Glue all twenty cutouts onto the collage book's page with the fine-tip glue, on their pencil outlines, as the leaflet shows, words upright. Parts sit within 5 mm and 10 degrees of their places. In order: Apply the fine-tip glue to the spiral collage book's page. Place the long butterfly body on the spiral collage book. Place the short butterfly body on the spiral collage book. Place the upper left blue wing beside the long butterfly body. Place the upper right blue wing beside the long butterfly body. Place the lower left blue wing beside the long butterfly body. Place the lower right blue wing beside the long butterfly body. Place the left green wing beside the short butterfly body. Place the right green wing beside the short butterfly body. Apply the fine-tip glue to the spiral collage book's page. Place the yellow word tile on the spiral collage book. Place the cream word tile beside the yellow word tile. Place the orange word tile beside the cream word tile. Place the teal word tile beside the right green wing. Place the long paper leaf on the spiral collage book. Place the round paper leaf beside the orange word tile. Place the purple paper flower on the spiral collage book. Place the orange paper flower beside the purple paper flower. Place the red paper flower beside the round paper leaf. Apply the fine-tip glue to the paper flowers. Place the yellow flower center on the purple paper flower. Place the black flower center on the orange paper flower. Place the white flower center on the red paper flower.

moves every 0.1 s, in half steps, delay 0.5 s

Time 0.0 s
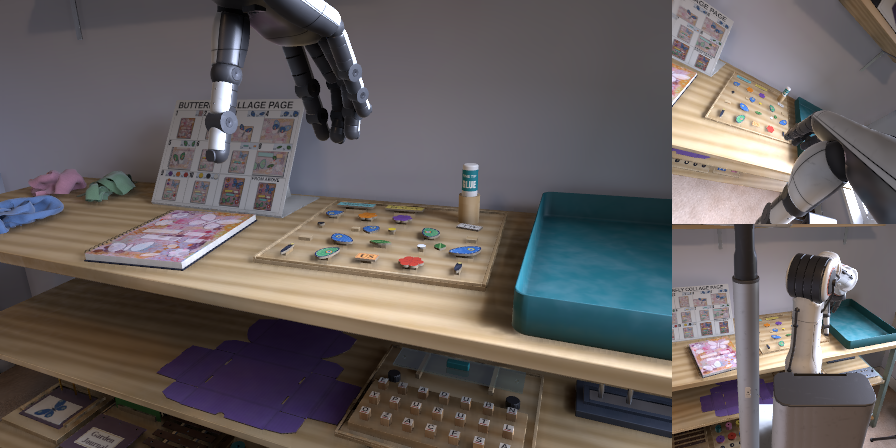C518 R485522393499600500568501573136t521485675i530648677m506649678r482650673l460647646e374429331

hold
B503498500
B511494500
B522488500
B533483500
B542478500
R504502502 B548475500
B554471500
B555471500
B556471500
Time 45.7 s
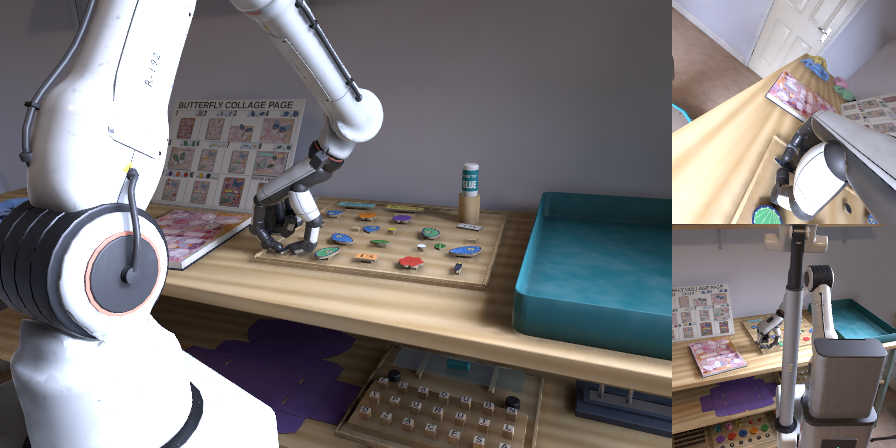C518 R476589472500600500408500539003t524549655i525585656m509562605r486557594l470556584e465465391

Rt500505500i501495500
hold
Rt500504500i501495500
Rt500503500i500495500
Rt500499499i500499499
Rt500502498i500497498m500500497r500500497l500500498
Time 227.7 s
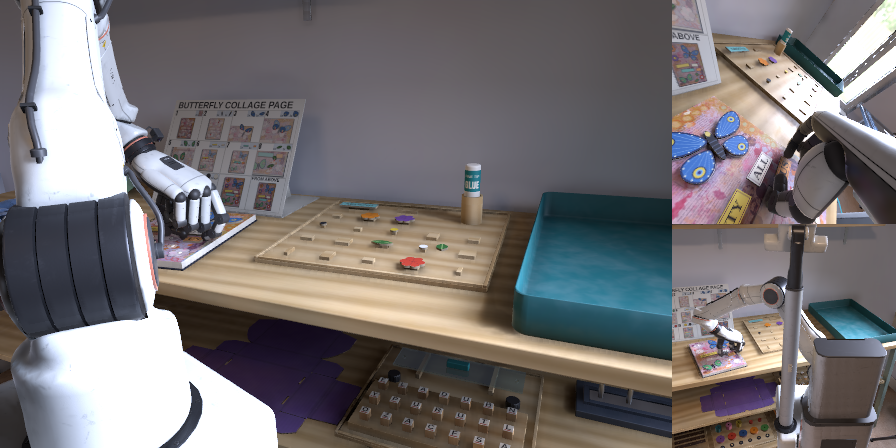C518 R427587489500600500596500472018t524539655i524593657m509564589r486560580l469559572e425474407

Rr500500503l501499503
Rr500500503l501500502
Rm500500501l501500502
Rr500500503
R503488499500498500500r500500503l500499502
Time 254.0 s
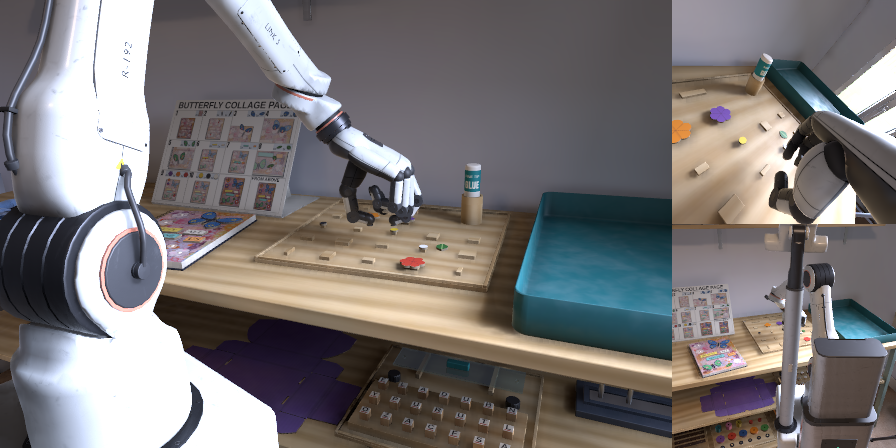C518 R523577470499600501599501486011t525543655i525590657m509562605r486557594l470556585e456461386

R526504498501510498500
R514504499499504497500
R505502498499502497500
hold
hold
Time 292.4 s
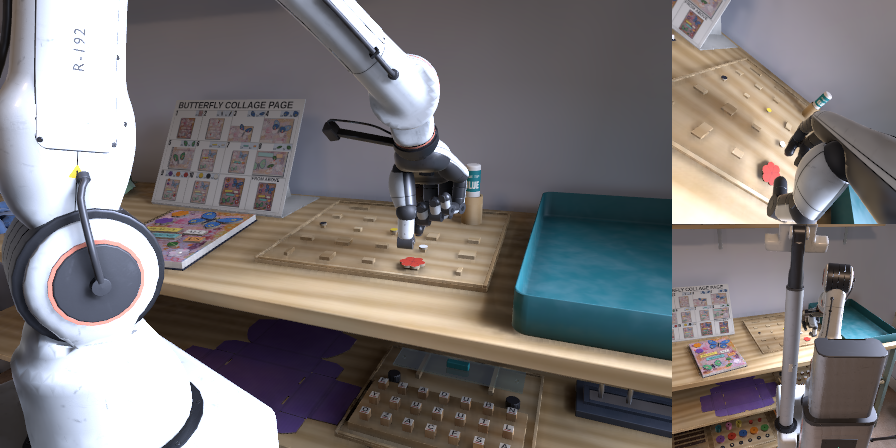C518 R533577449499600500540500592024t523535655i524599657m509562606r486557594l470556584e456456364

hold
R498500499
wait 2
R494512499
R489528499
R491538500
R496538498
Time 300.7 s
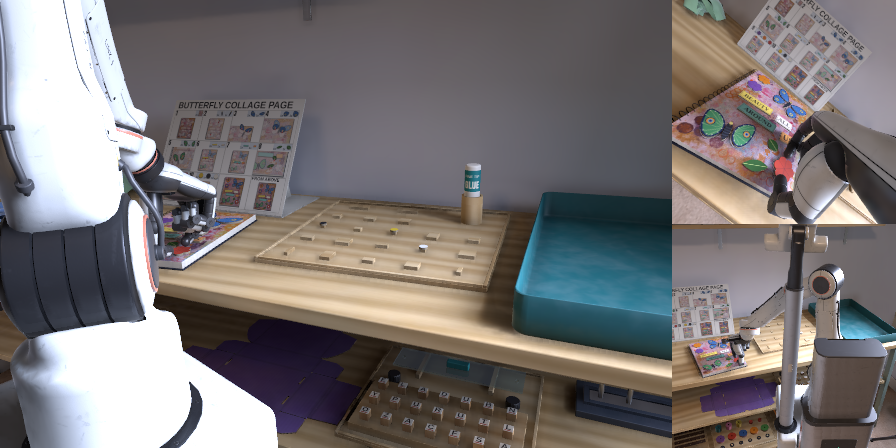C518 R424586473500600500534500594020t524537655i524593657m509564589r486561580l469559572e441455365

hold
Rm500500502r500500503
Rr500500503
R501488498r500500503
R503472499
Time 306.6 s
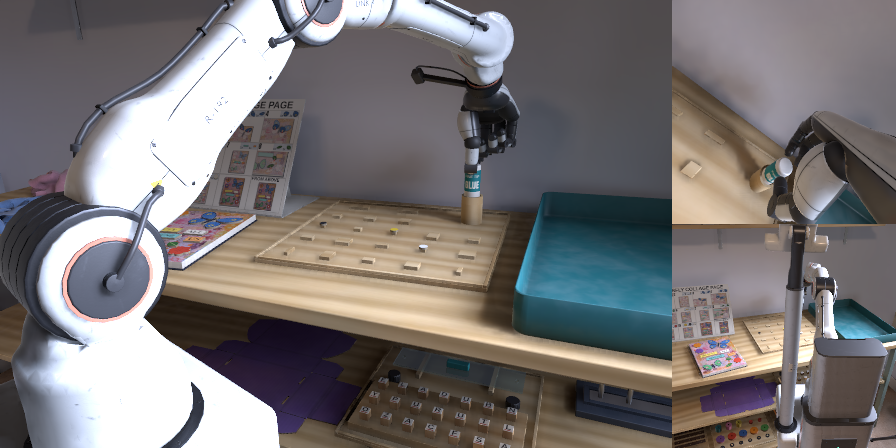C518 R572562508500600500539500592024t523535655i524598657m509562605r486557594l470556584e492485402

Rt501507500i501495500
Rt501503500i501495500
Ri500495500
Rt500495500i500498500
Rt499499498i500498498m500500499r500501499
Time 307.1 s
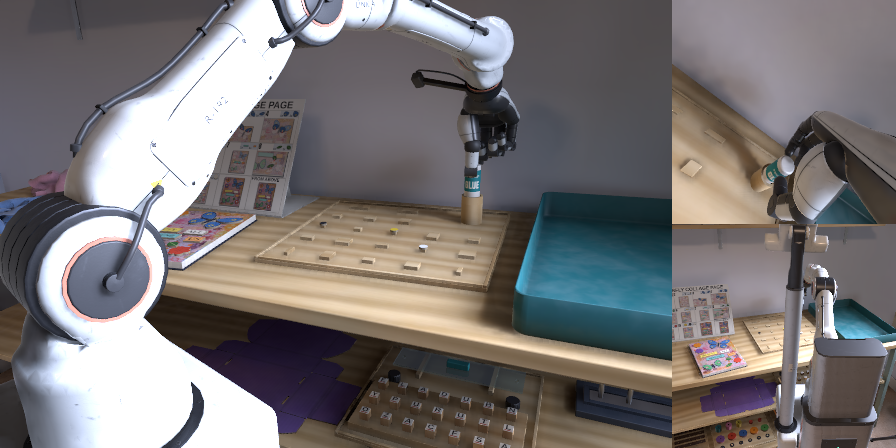C518 R573563508500600500539500592021t524537655i524597657m509562605r486557594l470556584e492485402

Rt500504497i501496497m500500496r500500496l500500497
Rt501510497i502491497m500499495l501500496
Rm500500495r500500496l501501496
Rm500500495r500500496l501501496
Rm500500496r500500496
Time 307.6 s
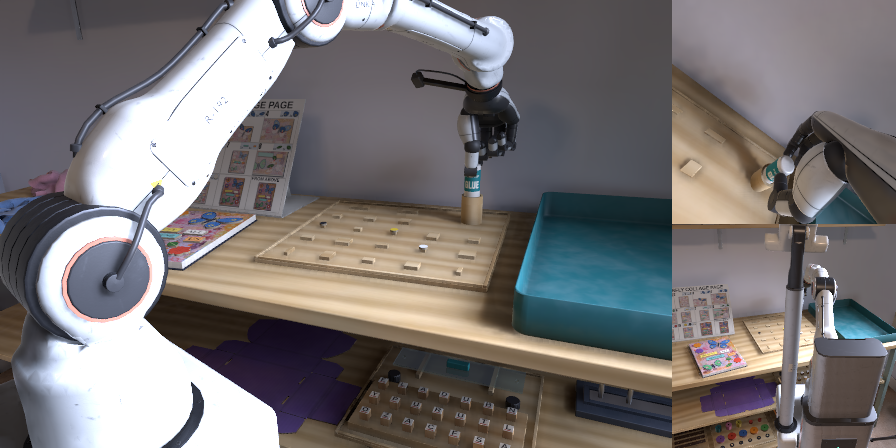C518 R573563508500600500539500592016t525539655i524591657m509562605r486557594l470556584e492485402

Rm500500496r500501496l500501497
R498496499m500500496r500501496l500501497
R498484499
R498466499i501492497m500500496r499501496l500501497
R499440497
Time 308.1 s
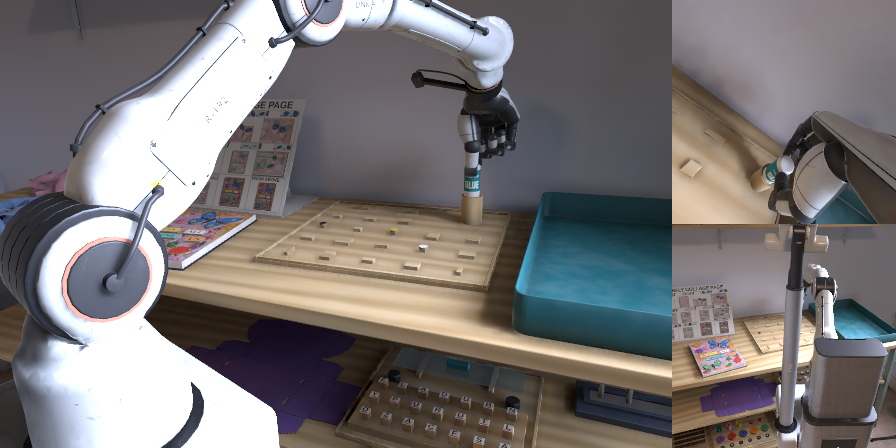C518 R573563508500600500539500592013t524542654i526589656m509562598r486557588l470557579e492485402

R493428496m500501497r499501497l500501497
R456438488498500499500
R416458480m500502498r500502498l500501499
R393474475
R395486471500502500500
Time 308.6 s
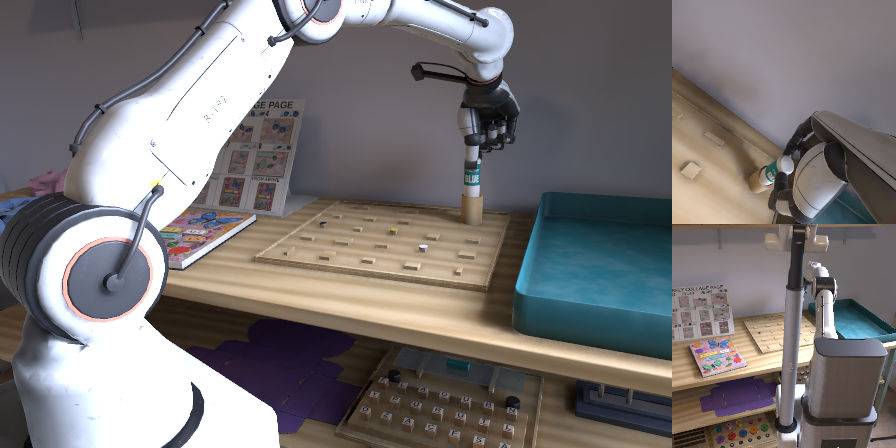C518 R572558508500600500539500592012t525542654i525589656m509562592r486558582l470558574e491485402

R392494472499502502500r499502499
R390496473
R392498474
R394498473497502501500
R391500471
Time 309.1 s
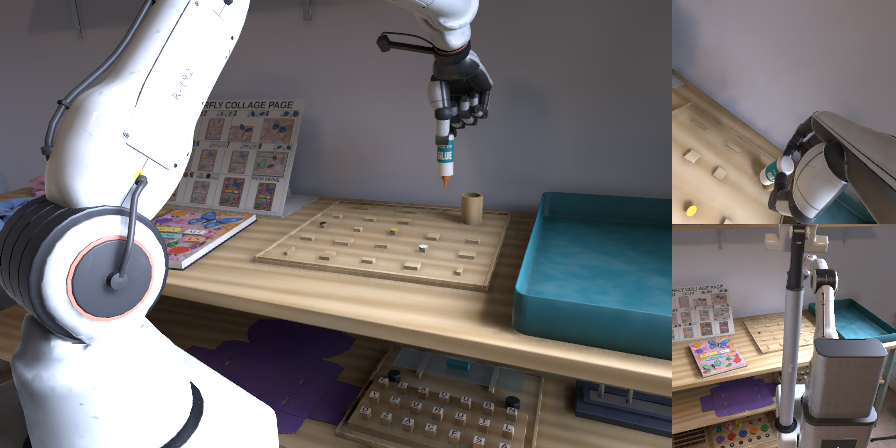C518 R552546503501600501540499592014t525542654i525589656m509564589r486560580l469560572e476469392

R390500473
R392502474498502504500
R392502474
R391504471
R392504472
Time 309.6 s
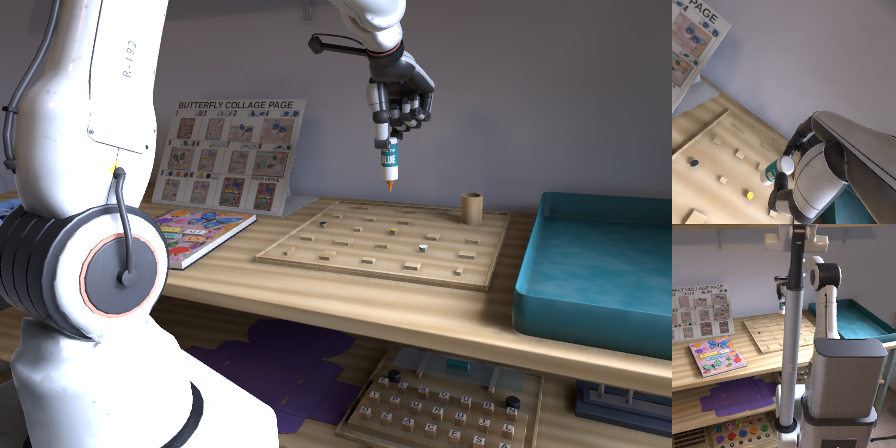C518 R525546497502600501542499591014t525542654i525589656m509564589r485561579l469560572e461460381

R394506473498502504500
R393506475
R390508473
R393508475497500501500
R393510475
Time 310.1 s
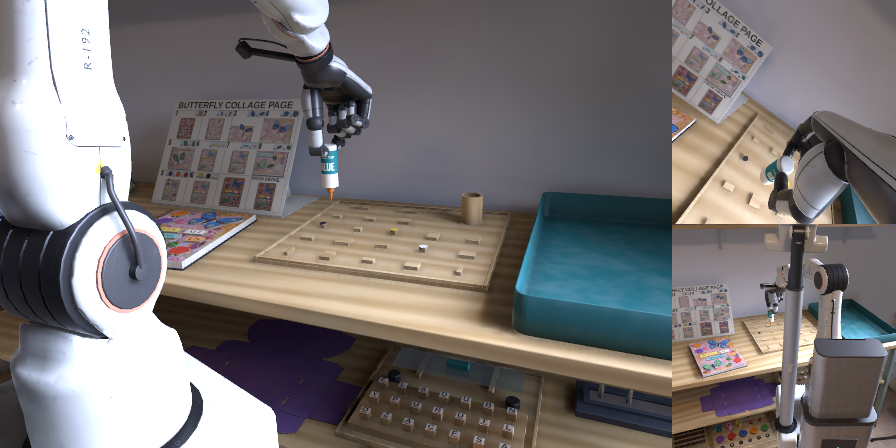C518 R495547489501600501543499590014t525542654i525589656m509564589r485561579l469560572e448455366

R392514474498502504500
R392516472498502504500
R396516474
R393520475
R400526476498502504500
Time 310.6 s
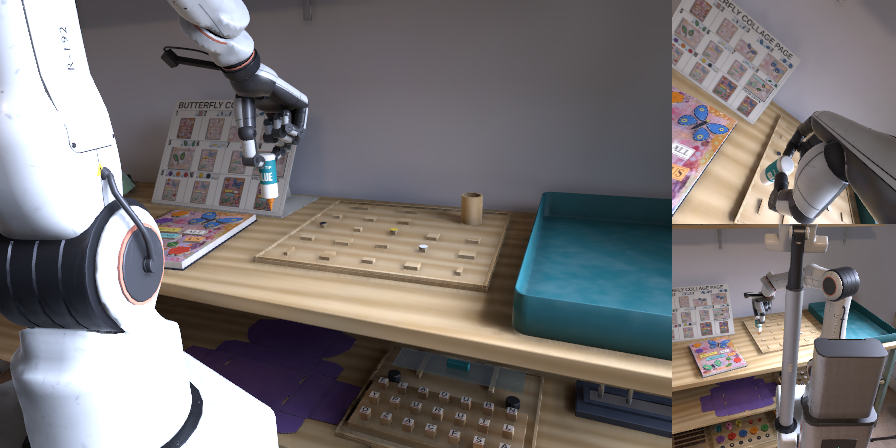C518 R466549483502600500544499590014t525542654i525589656m509564589r485561579l469560572e443454353

R416528478
R440528484
R466524491
R486516497
R496508498
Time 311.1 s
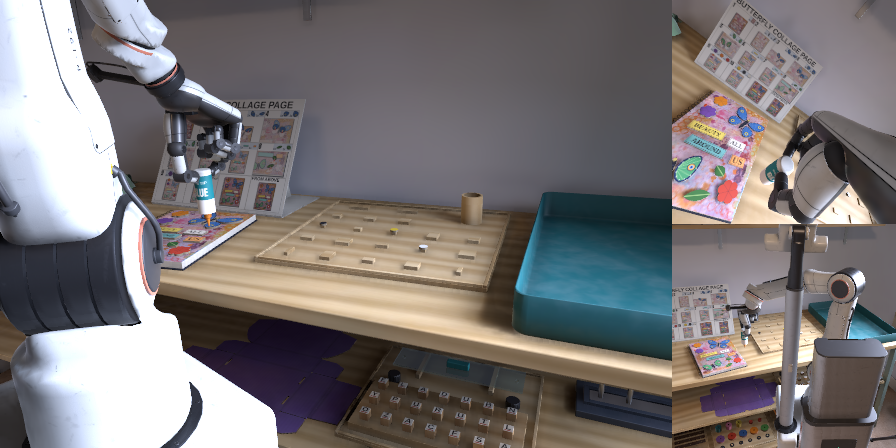C518 R437554476501600501546499589014t525542654i525589656m509564589r485561579l469560572e445455348

hold
hold
hold
hold
hold
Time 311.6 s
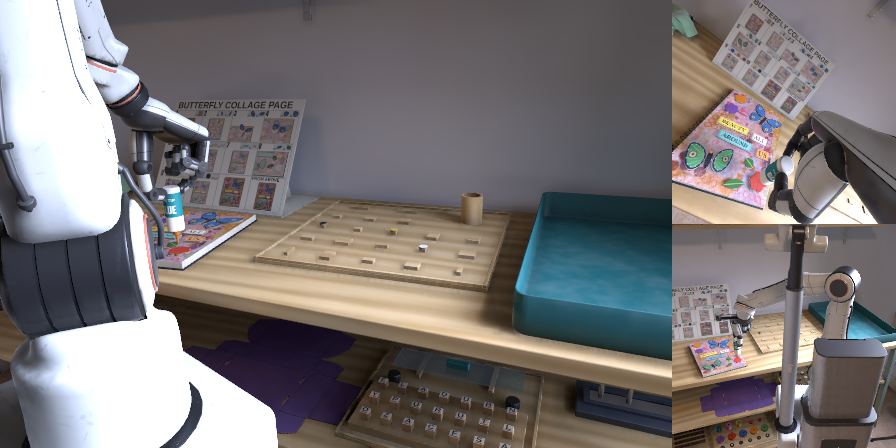C518 R425560473501600500546500589014t525542654i525589656m509564589r485561579l469560572e445454351

hold
R503498499
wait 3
R501502498
R503506499
R504508500
R503508499
R502508496
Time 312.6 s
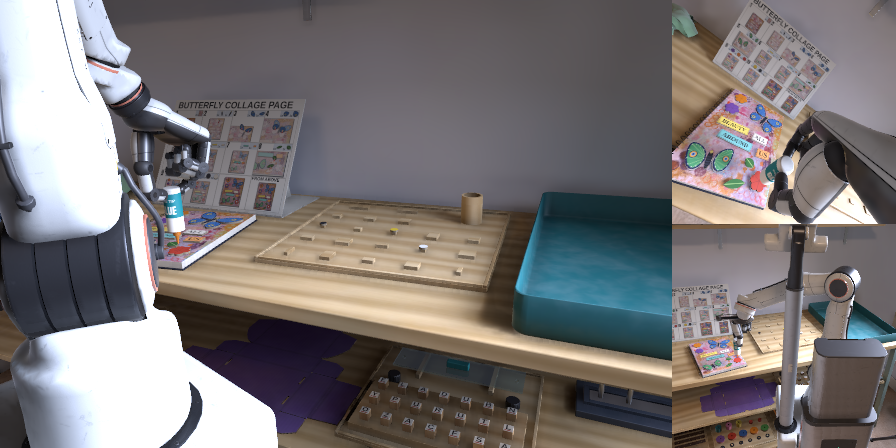C518 R426560473500600500546500589014t525542654i525589656m509564589r485561579l469560572e445454351

R502506496
R503506499
R502504501
R501504498
R502498496
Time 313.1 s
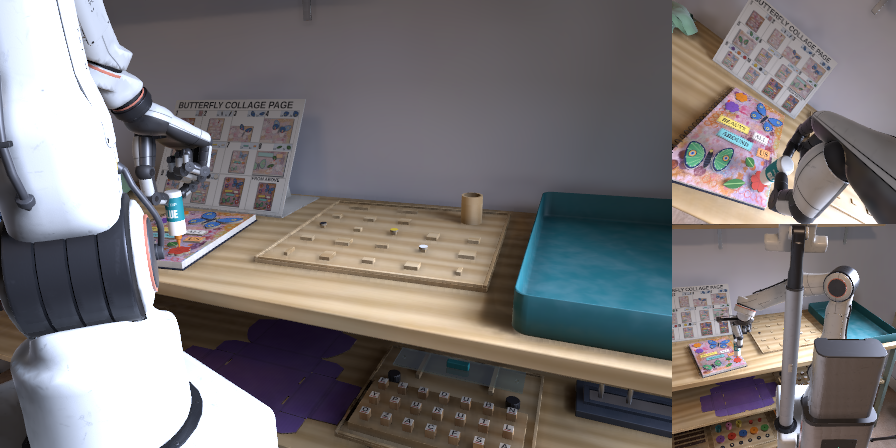C518 R426562473500600500546500589014t525542654i525589656m509564589r485561579l469560572e444454352

hold
hold
hold
hold
hold
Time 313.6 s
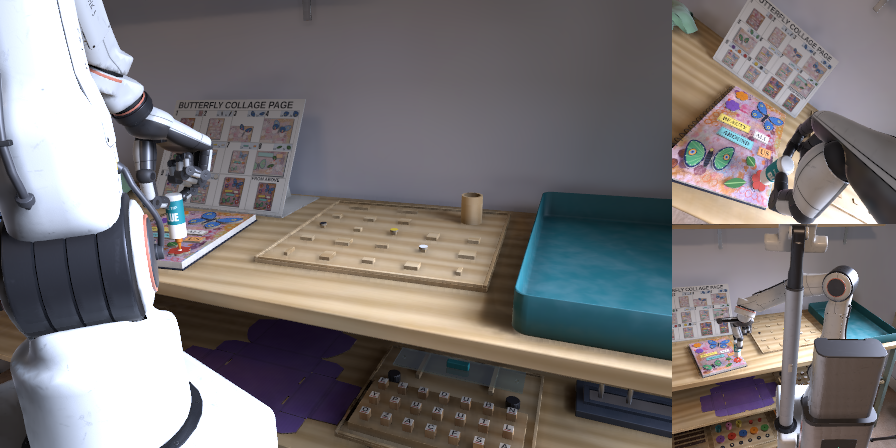C518 R426564473500600500546500589014t525542654i525589656m509564589r485561579l469560572e444454353

R500492500
R500486500
R501486498
R502492496
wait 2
R490494524
R478488550
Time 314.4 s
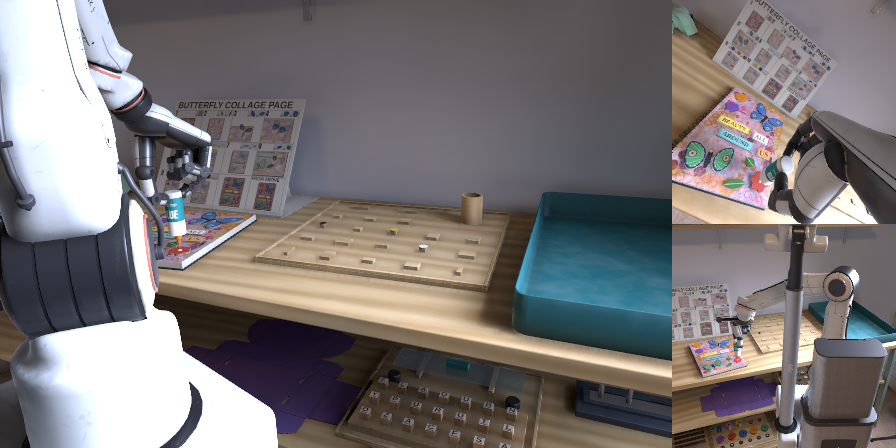C518 R426562473500600500546500589014t525542654i525589656m509564589r485561579l469560572e444454352

R470488565
R467488571
R465492574
R467496575
R465498579
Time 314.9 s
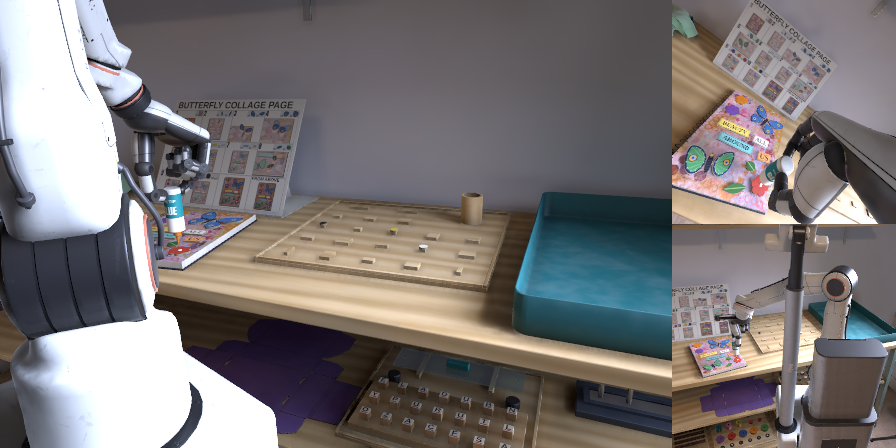C518 R424561477500600500546500589014t525542654i525589656m509564589r485561579l469560572e444454354

R464498576
R465498574
R467500571
R471504564
R473506554
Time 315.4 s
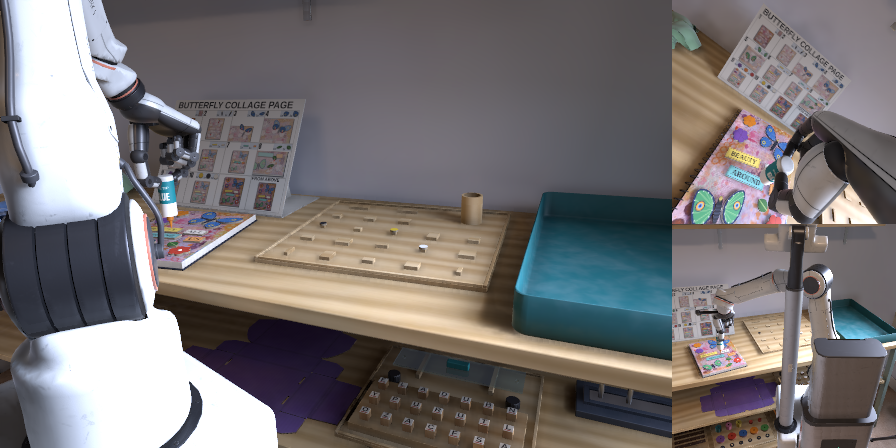C518 R415559497500600498546501589014t525542654i525589656m509564589r485561579l469560572e437456373

R478504545
R483504536
R491510520
R500514504
hold
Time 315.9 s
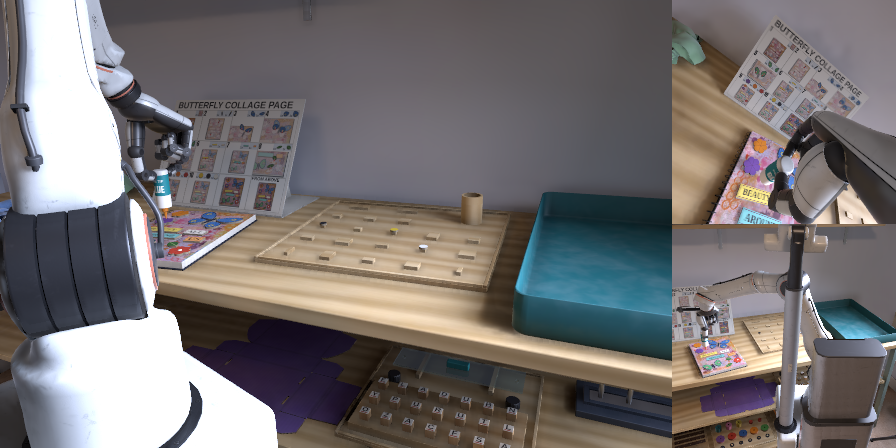C518 R406560516500600498546501589014t525542654i525589656m509564589r485561579l469560572e430463392

hold
R501490498
R501482503
R511482526
R524490553
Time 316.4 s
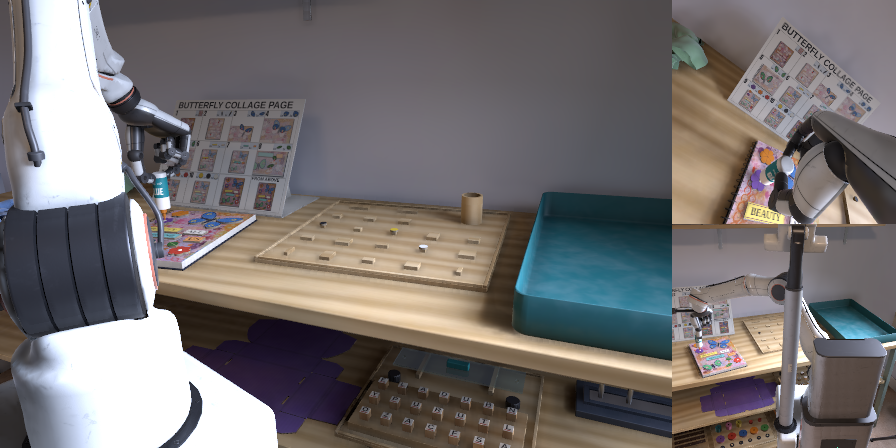C518 R402564523500600499546501589014t525542654i525589656m509564589r485561579l469560572e427468399

R525500563
R522502557
R514508530
R505512507
R501508498
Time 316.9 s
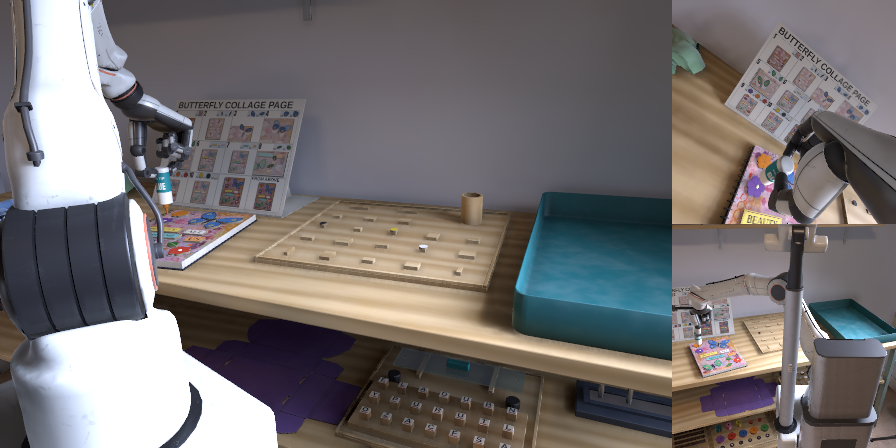C518 R404561527500600500546500589014t525542654i525589656m509564589r485561579l469560572e427468400

hold
R499492497503500499500
R499486497
R499484497
R501490498
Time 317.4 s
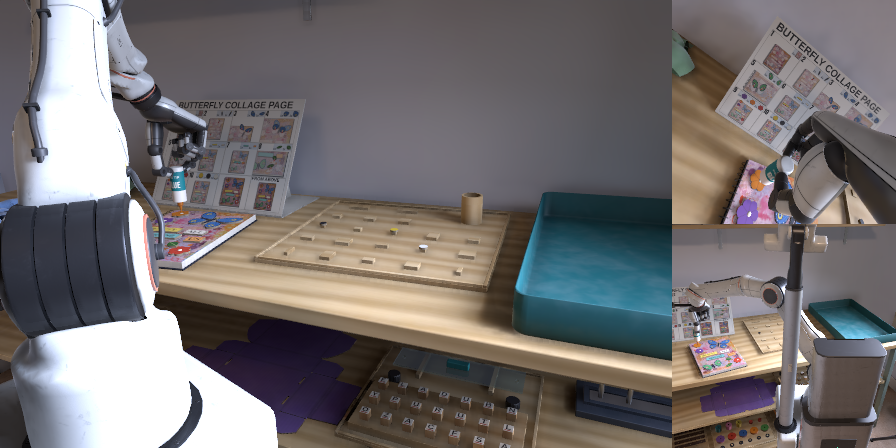C518 R408564537500600499546501589014t525542654i525589656m509564589r485561579l469560572e427475409

hold
hold
R506484497
R516470495
R539464491
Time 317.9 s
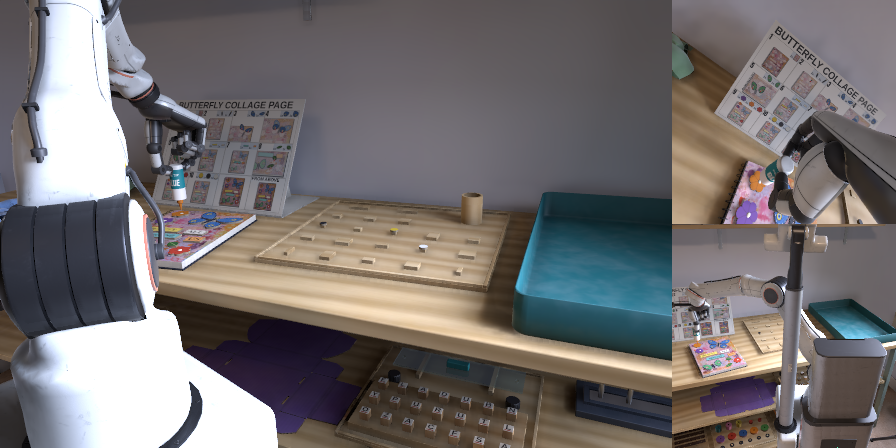C518 R408562537500600500546500589014t525542654i525589656m509564589r485561579l469560572e427474409

R561466487t502507498i501492496
R584468483
R594472480
R602476479498498499500
R606478480
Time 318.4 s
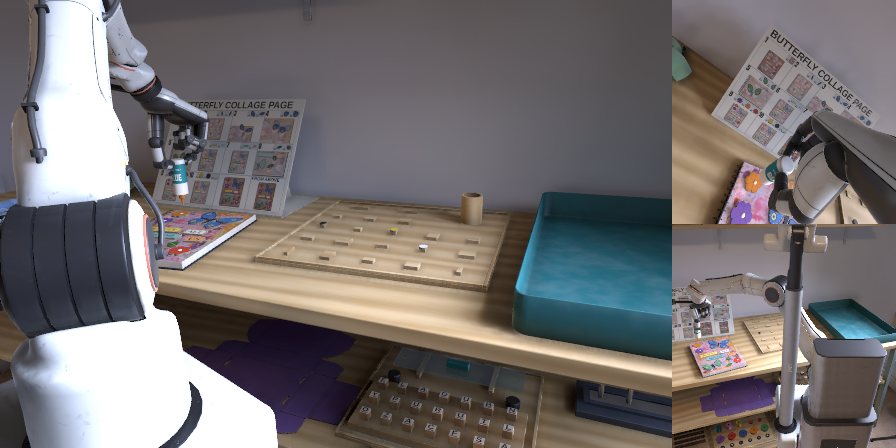C518 R410558537500600500546500589014t525542654i525589656m509564589r485561579l469560572e428473408

R606480480
R604482479
R607484478500498500500
R606486480
R606488480
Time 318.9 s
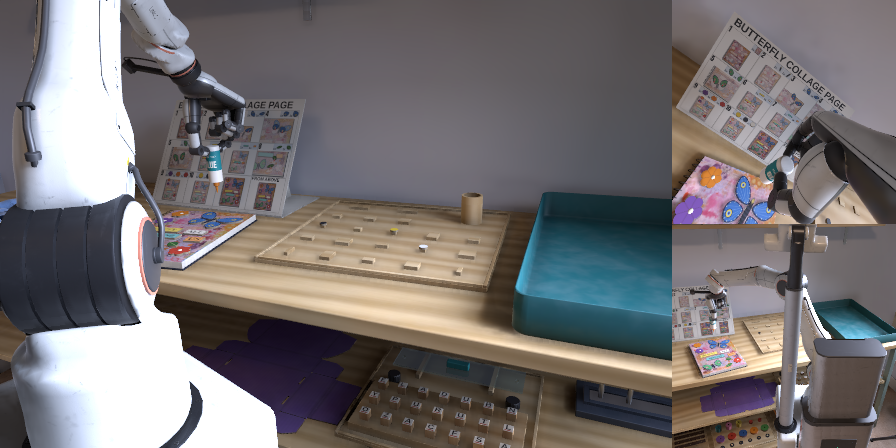C518 R435551533500600500545500589014t526541655i525589656m509564589r485561579l469560572e437467400

R604488479501500498500
R607488478
R605490477
R603490480501498498500
R606490480
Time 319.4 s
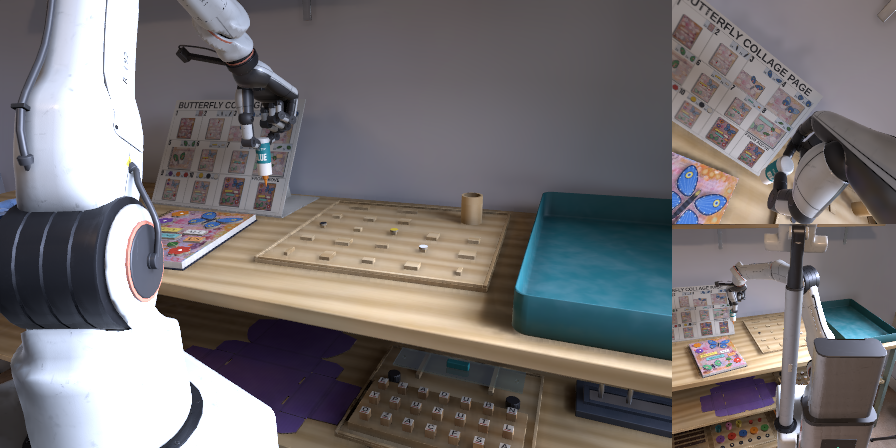C518 R464547528500600499544501590014t526541655i525589656m509564589r485561579l469560572e446463394

R607492478
R604494479500500500500
R607494478
R605494477
R604494479501498498500
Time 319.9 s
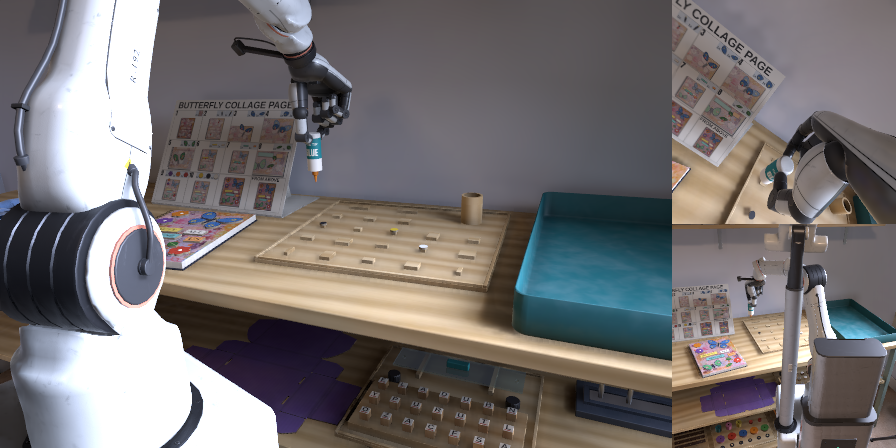C518 R493545523500600500543500590014t526541655i525589656m509564589r485561579l469560572e454463392

R604496479
R606498480
R607498478501500498500t499507498
R605500477
R604502479
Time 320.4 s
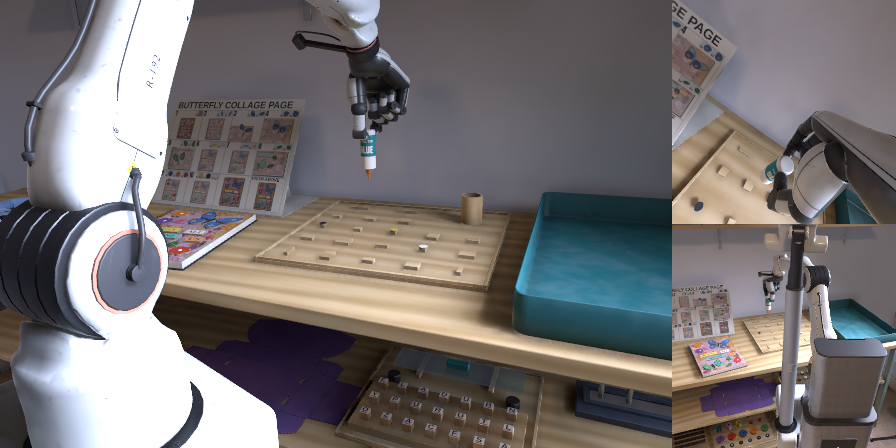C518 R522544517500600499542501591014t526541655i525589656m509564589r485561579l469560572e463466394

R603506480501498498500
R599510480
R582514483
R559514486
R531514494
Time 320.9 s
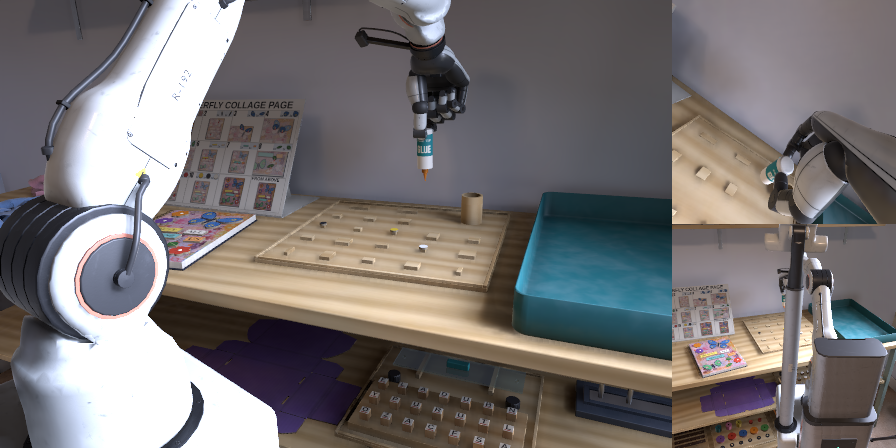C518 R551544512500600499541501591014t524541655i525589656m509564589r485561579l469560572e477473398

R511512497
hold
hold
R498498499500500500500
hold
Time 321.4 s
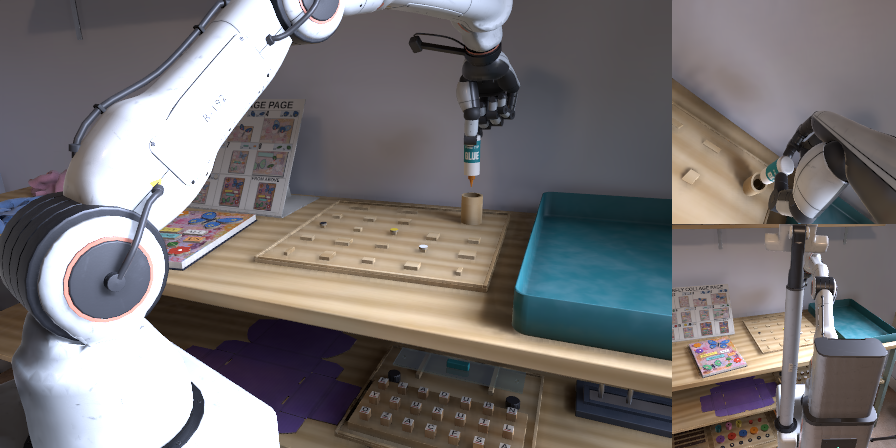C518 R573548508500600499540501592014t524541655i525589656m509564589r485561579l469560572e491484402

hold
hold
hold
R497496496
R496496495
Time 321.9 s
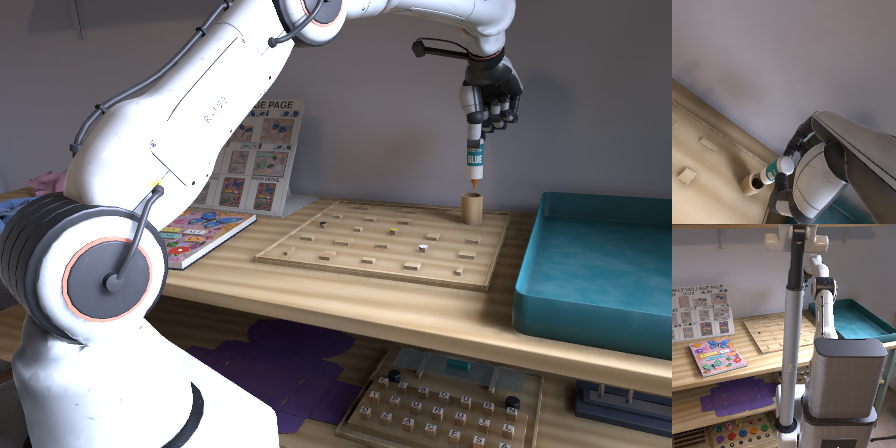C518 R574550508500600499540500592014t524541655i525589656m509564589r485561579l469560572e491485402

hold
R498498499
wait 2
R499500497
R497504496502498501500
R497508496t502507497i501493497
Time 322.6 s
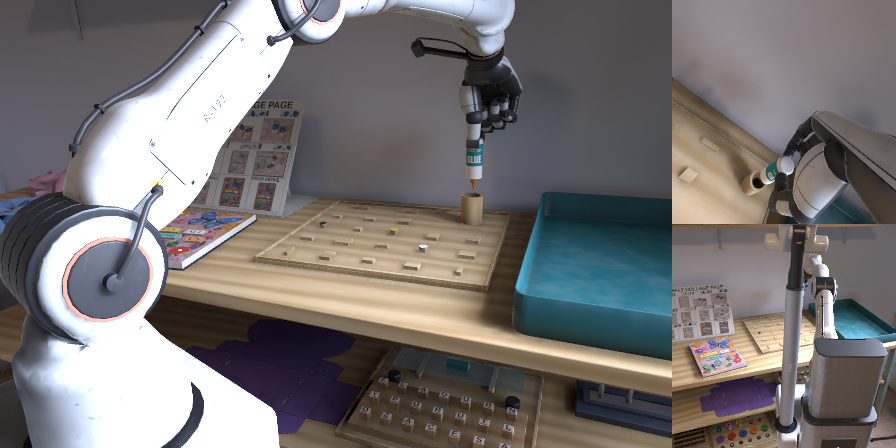C518 R573549508501600500540500592014t524541655i525589656m509564589r485561579l469560572e491484402

R499508497
R498508499
R497510496
R497510496
R499508497
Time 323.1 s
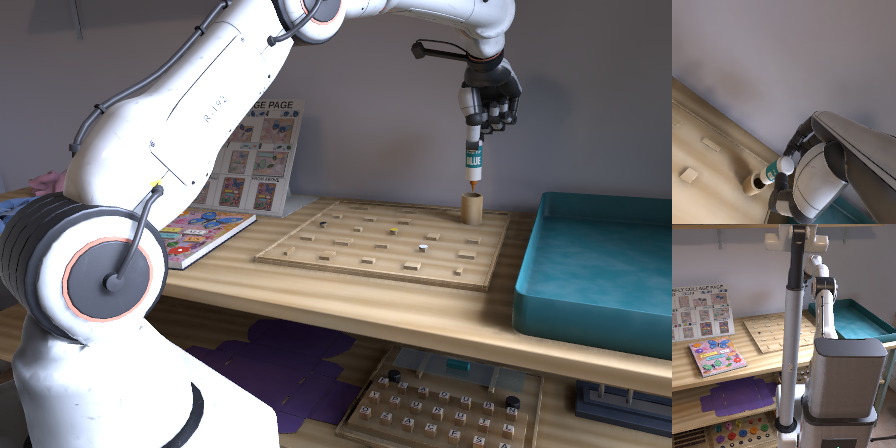C518 R573551508500600500539500592014t524541655i525589656m509564589r485561579l469560572e491485402

R499508497500498500500
R499508497
R499508497
R498510499
R498510499
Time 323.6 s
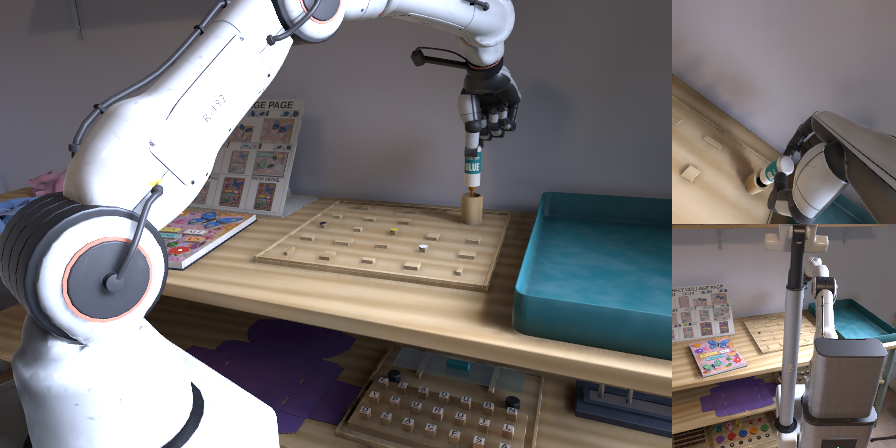C518 R573554508500600500539500592014t525541654i525589656m509564589r485561579l469560572e491484402

R499508497
R499508497
R501508498
R500508500
R499508497
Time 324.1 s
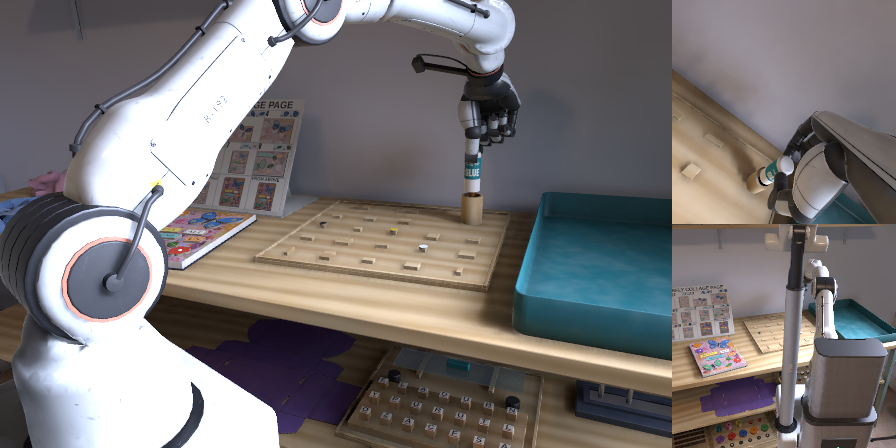C518 R572557508500600500538500592014t525541654i525589656m509564589r485561579l469560572e491485402

R497508496
R499508497
R500510500
R498510499
hold
